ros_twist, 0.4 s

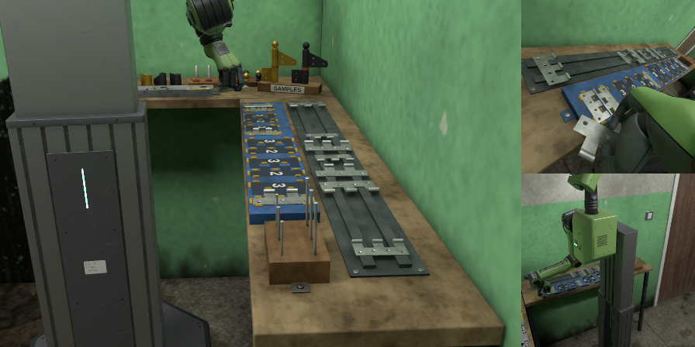R 254 -349 57, 16 -8 -98, -90 -43 -11, 12, tips 17 27 107, 18 65 108, 7 44 65, -10 42 58. Base. Camera -1243 -207 406, 92 -14 -37, -15 -99 0

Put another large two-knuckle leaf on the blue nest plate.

twist: {linear: {x: 0.000, y: 0.000, z: 0.000}, angular: {x: 0.00, y: 0.00, z: 0.00}}
gripper: {position: 0.000}
thumb: {thumb_x: 0.000, thumb_y: 0.000, thumb_z: 0.000}
index: {index_x: 0.000, index_y: 0.000, index_z: 0.000}
middle: {middle_x: 0.000, middle_y: 0.000, middle_z: 0.000}
ring: {ring_x: 0.000, ring_y: 0.000, ring_z: 0.000}
cmd_vel: {linear: {x: -0.104, y: 0.004}, angular: {z: -0.248}}
